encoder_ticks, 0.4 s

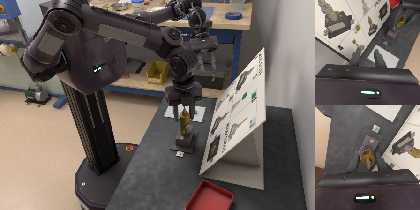R joints 135 -6 -137 82 -43 51 -144, 525 18 115, 0 0 -100, 58 81 0, 43. L joints -1 87 26 131 -65 9 -79, 468 251 182, 57 -42 -71, -59 -80 0, 36. Torso joints 624. Base. Camera 937 -513 670, -57 56 -60, 74 67 -7
3588,1980,492,2976,1554,2630,408,43,2033,3043,2344,3538,1307,2146,1145,36,624,0,0,2048

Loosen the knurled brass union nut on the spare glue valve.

3532,2007,574,2940,1407,2588,779,43,2032,3044,2343,3537,1308,2146,1145,36,624,0,0,2048
